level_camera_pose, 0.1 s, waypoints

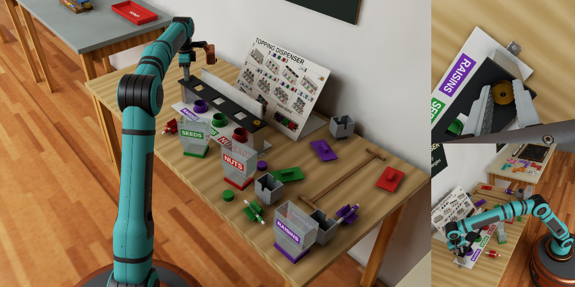R -157 862 1503, 0 100 0, 1 0 100, 25. Base. Camera 1000, -2 64 77, 100 4 0
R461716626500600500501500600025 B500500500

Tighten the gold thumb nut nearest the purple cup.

R461715626500600500501500600000 B500501500
